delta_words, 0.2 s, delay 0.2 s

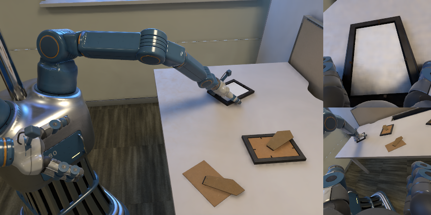R -228 443 416, 77 41 49, 33 41 -85, 115, tips 0 -72 116, 15 70 117, -15 70 117. L 306 688 1009, 61 64 46, 53 9 -84, 115, tips 0 87 104, 15 -84 109, -15 -84 109. Camera 712, 0 61 79, 100 1 0

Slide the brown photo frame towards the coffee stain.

R right 0 L down 3 away 1 tipaway 0t500498502i500495495m500495495
